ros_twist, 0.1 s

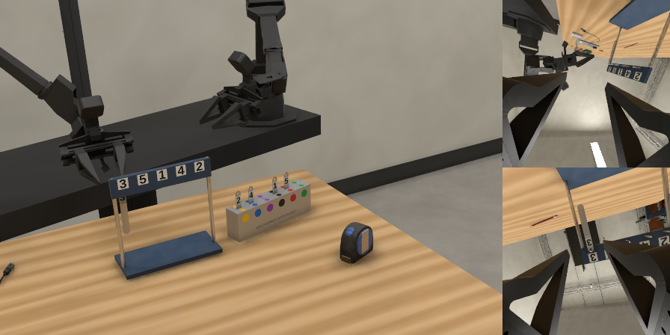R 435 -230 161, 92 -20 -34, 21 98 0, 44. L 425 26 213, -3 -97 -24, 100 -3 2, 50. Camera 1538 -703 647, -74 56 -38, 62 79 -5

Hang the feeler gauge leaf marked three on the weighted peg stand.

finished: true
